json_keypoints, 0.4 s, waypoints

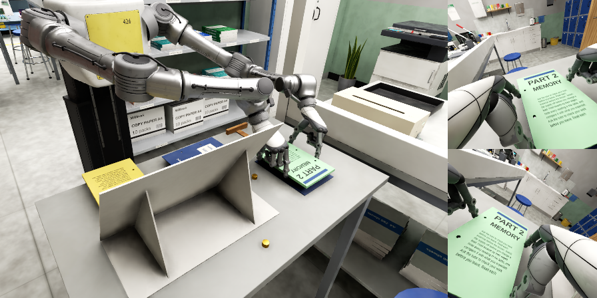R 773 58 37, 4 6 -100, 95 -31 2, 69, tips 9 -9 132, 16 105 136, 7 47 81, -11 43 72. L 811 209 37, -7 -38 -92, -98 19 0, 71, tips 9 10 132, 17 -106 136, 6 -47 81, -11 -43 71. Base. Camera 1054 -636 565, -48 69 -55, 81 59 4
{"right": {"points": [767.6, 50.1, 156.7, 730.4, 71.6, 36.2, 814.7, 43.7, 37.9], "thumb": [9.0, -8.8, 132.5], "index": [16.4, 105.4, 136.1], "middle": [6.5, 47.2, 80.6], "ring": [-10.9, 43.4, 71.5]}, "left": {"points": [820.0, 254.3, 148.0, 766.6, 217.6, 37.3, 855.5, 200.0, 37.4], "thumb": [8.8, 10.2, 132.3], "index": [16.7, -106.1, 135.6], "middle": [6.5, -47.2, 80.6], "ring": [-10.9, -43.4, 71.5]}, "base": [0.0, 0.0, 0.000]}

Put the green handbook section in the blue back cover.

{"right": {"points": [766.6, 51.4, 157.6, 731.1, 73.2, 37.2, 812.6, 46.1, 38.9], "thumb": [9.6, -6.3, 133.0], "index": [20.5, 105.3, 136.0], "middle": [6.3, 46.9, 81.1], "ring": [-10.3, 43.1, 71.3]}, "left": {"points": [817.6, 247.1, 148.6, 771.4, 208.5, 38.1, 845.8, 193.1, 38.4], "thumb": [9.7, 5.3, 133.9], "index": [21.1, -97.6, 137.1], "middle": [6.2, -46.9, 81.1], "ring": [-10.3, -43.2, 71.3]}, "base": [-0.2, 0.0, 0.000]}
